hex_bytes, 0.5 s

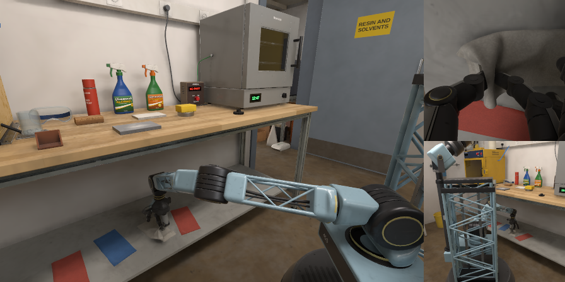R -279 786 935, -2 100 2, -69 -3 73, 0, tips 0 -14 176, 30 95 176, 0 9 179, -30 94 177. Camera 1053, 0 30 95, 100 0 0

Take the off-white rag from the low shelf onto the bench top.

81F47F88B8307FD8F8FFF8007FF80C800800800800800800800800800
